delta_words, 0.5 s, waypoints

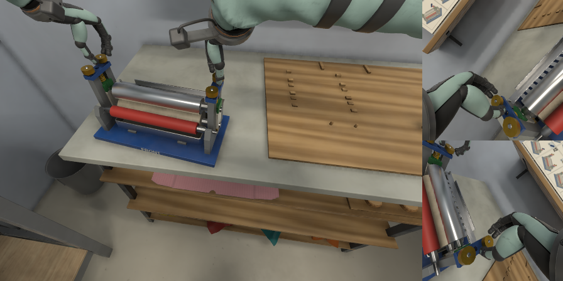R 12 222 351, 5 100 4, -19 -3 98, 31, tips 13 18 104, 18 62 105, 4 61 105. L -252 223 427, 1 100 0, -32 0 -95, 28, tips 15 -19 104, 18 -60 105, 3 -60 105. Base. Head 0 34. Camera 402, 0 78 62, 100 0 0

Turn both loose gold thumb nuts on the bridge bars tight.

R right 3 down 2 ccw 60 open 1t500500500i500500500m500500500 L down 2 away 3 ccw 60 open 1t498501501i500499500m500500500 B500500500
